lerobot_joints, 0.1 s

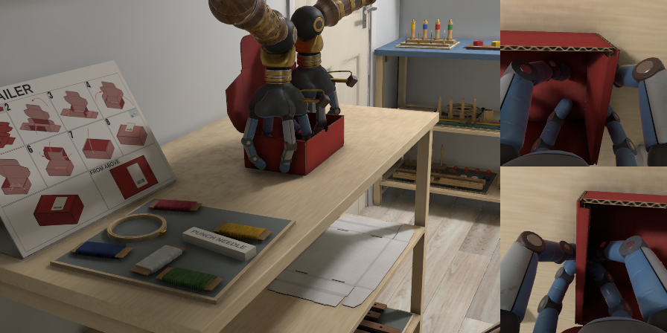R joints 41 63 -114 100 56 -78 21, 574 -141 28, 1 -8 -100, 65 76 -6, 13, tips 0 -18 171, 14 4 169, 3 15 169, -10 -6 174. L joints 31 67 -117 98 61 -74 37, 559 77 23, -1 8 -100, -75 66 6, 60, tips 0 40 179, 39 0 179, 0 -39 179, -39 0 179. Torso joints 504. Base. Camera -83 1254 485, 49 -81 -33, -86 -51 -5
{"right_j1.pos": 41.3, "right_j2.pos": 63.1, "right_j3.pos": -113.9, "right_j4.pos": 100.4, "right_j5.pos": 55.7, "right_j6.pos": -78.4, "right_j7.pos": 20.7, "right_grip.pos": 6, "right_thumb_x.pos": 0.0, "right_thumb_y.pos": -17.7, "right_thumb_z.pos": 171.2, "right_index_x.pos": 14.5, "right_index_y.pos": 3.7, "right_index_z.pos": 169.5, "right_middle_x.pos": 2.7, "right_middle_y.pos": 14.5, "right_middle_z.pos": 168.8, "right_ring_x.pos": -10.1, "right_ring_y.pos": -6.2, "right_ring_z.pos": 174.4, "left_j1.pos": 31.1, "left_j2.pos": 66.8, "left_j3.pos": -116.6, "left_j4.pos": 98.4, "left_j5.pos": 60.6, "left_j6.pos": -74.3, "left_j7.pos": 37.0, "left_grip.pos": 30, "left_thumb_x.pos": 0.0, "left_thumb_y.pos": 39.8, "left_thumb_z.pos": 179.0, "left_index_x.pos": 38.9, "left_index_y.pos": 0.2, "left_index_z.pos": 178.9, "left_middle_x.pos": 0.0, "left_middle_y.pos": -39.3, "left_middle_z.pos": 178.7, "left_ring_x.pos": -39.1, "left_ring_y.pos": 0.2, "left_ring_z.pos": 178.8, "t1.pos": 504.4, "forward.pos": 0.0, "left.pos": 0.0, "turn_left.pos": 0.0}

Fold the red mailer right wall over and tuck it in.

{"right_j1.pos": 38.2, "right_j2.pos": 62.8, "right_j3.pos": -114.3, "right_j4.pos": 98.4, "right_j5.pos": 54.8, "right_j6.pos": -80.7, "right_j7.pos": 22.5, "right_grip.pos": 5, "right_thumb_x.pos": 0.0, "right_thumb_y.pos": -16.6, "right_thumb_z.pos": 171.2, "right_index_x.pos": 10.4, "right_index_y.pos": -0.3, "right_index_z.pos": 167.6, "right_middle_x.pos": -0.3, "right_middle_y.pos": 13.6, "right_middle_z.pos": 168.9, "right_ring_x.pos": 3.4, "right_ring_y.pos": 1.3, "right_ring_z.pos": 165.9, "left_j1.pos": 30.2, "left_j2.pos": 66.5, "left_j3.pos": -117.1, "left_j4.pos": 97.4, "left_j5.pos": 60.1, "left_j6.pos": -74.7, "left_j7.pos": 37.5, "left_grip.pos": 35, "left_thumb_x.pos": 0.0, "left_thumb_y.pos": 39.4, "left_thumb_z.pos": 178.8, "left_index_x.pos": 49.7, "left_index_y.pos": 1.8, "left_index_z.pos": 183.3, "left_middle_x.pos": -1.8, "left_middle_y.pos": -47.6, "left_middle_z.pos": 181.3, "left_ring_x.pos": -38.8, "left_ring_y.pos": 0.0, "left_ring_z.pos": 178.5, "t1.pos": 502.9, "forward.pos": 0.0, "left.pos": 0.1, "turn_left.pos": 0.0}
